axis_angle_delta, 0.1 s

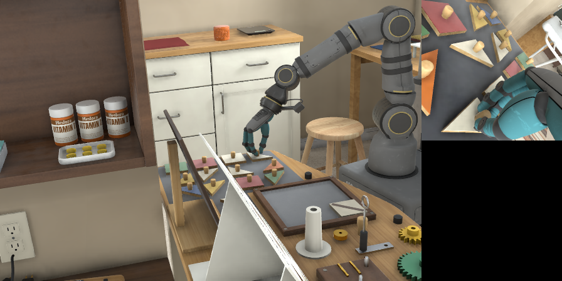R 441 -119 24, 0 0 -100, 100 -5 0, 5, tips 13 30 105, 20 48 105, 5 48 105. Base. Camera 1101 1042 568, -38 -85 -35, -90 43 -7

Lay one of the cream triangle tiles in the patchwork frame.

position: 0.1 0.1 0.7; gripper: 0.0; thumb: 0.1 0.8 -0.2; index: -0.1 -0.4 -0.1; middle: 0.0 -0.3 -0.1
